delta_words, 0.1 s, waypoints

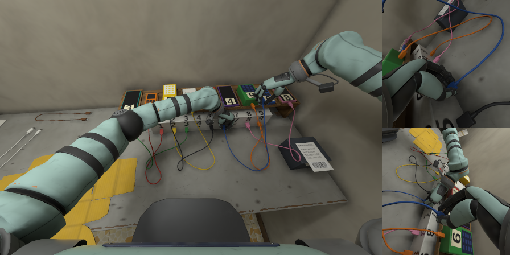R 265 326 358, 0 100 1, -98 -1 21, 8, tips 12 28 104, 21 47 106, 5 49 105. L 158 491 364, 1 100 0, -100 1 -9, 10, tips 14 -26 105, 23 -49 105, 6 -50 105. Base. Head 0 48. Camera 535, 0 81 59, 100 0 0

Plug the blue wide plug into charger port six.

R down 1 away 2 tipaway 0 close 8t503517494i497488495m499493497 L left 5 down 2 away 8 tipaway 0 close 10t502463480i493518491m498519489 B501499500 E500498
